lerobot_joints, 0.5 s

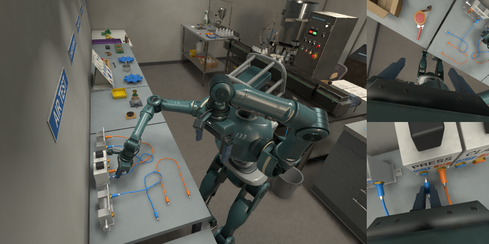R joints 90 50 -106 90 -114 62 66, 582 -313 52, 41 -13 -90, -29 -96 1, 11. L joints 160 17 -130 71 -28 107 -142, 393 139 501, 0 0 -100, 0 -100 0, 110. Torso joints 402. Base. Camera 777 482 952, -50 -64 -58, -81 59 5
{"right_j1.pos": 90.0, "right_j2.pos": 50.3, "right_j3.pos": -105.8, "right_j4.pos": 90.2, "right_j5.pos": -114.3, "right_j6.pos": 62.3, "right_j7.pos": 65.6, "right_grip.pos": 10, "left_j1.pos": 159.9, "left_j2.pos": 17.3, "left_j3.pos": -129.9, "left_j4.pos": 70.7, "left_j5.pos": -27.7, "left_j6.pos": 106.9, "left_j7.pos": -141.7, "left_grip.pos": 100, "t1.pos": 401.9, "forward.pos": 0.0, "left.pos": 0.0, "turn_left.pos": 0.0}

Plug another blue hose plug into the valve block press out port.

{"right_j1.pos": 89.5, "right_j2.pos": 49.5, "right_j3.pos": -105.3, "right_j4.pos": 87.6, "right_j5.pos": -114.0, "right_j6.pos": 61.3, "right_j7.pos": 64.1, "right_grip.pos": 0, "left_j1.pos": 159.8, "left_j2.pos": 17.2, "left_j3.pos": -129.9, "left_j4.pos": 70.5, "left_j5.pos": -27.7, "left_j6.pos": 106.9, "left_j7.pos": -141.7, "left_grip.pos": 100, "t1.pos": 401.9, "forward.pos": 0.1, "left.pos": 0.0, "turn_left.pos": 0.0}
